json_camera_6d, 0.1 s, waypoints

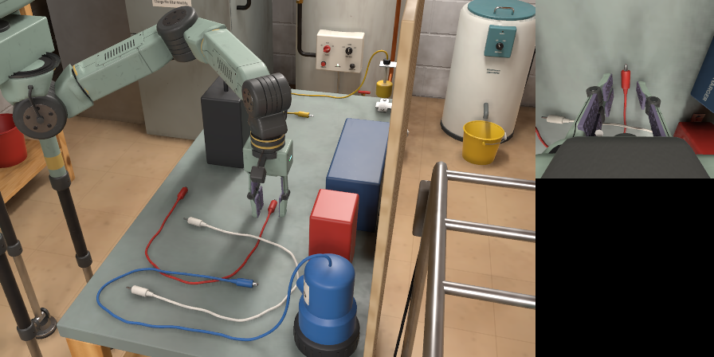R 5 54 1121, 3 81 59, 97 13 -22, 38. Base. Camera 694, -2 -83 -56
{"arm": {"position": [0.005, 0.054, 1.121], "rotation": [0.256, -0.574, 0.778, 0.966, 0.129, -0.224], "gripper": 0.038}, "base": [0.000, 0.000, 0.000]}

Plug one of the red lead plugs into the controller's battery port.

{"arm": {"position": [0.005, 0.055, 1.120], "rotation": [0.256, -0.576, 0.776, 0.966, 0.128, -0.224], "gripper": 0.000}, "base": [0.000, 0.000, 0.000]}
